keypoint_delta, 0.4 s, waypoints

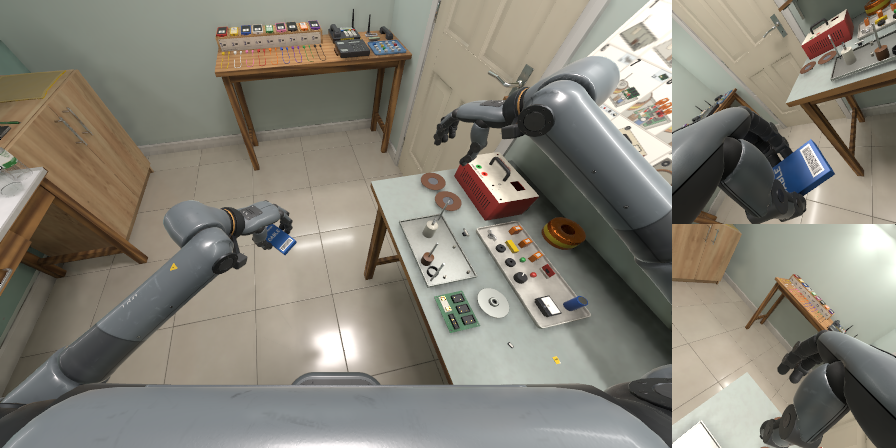R 264 359 464, -6 99 11, -50 -13 86, 57, tips 17 10 123, 27 84 125, 6 84 125, -16 83 121. L -144 523 341, 11 98 13, -62 17 -77, 39, tips 16 -13 124, 25 -69 125, 6 -69 125, -13 -42 57. Base. Head 0 54. Camera 1469, 0 81 58, 100 0 0

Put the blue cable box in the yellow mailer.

R500499499499500504503501496t500500500i500500500m500500500r500500500 L500499499510498512491503489t501483498i499508498m500508498r500499499 B378494561
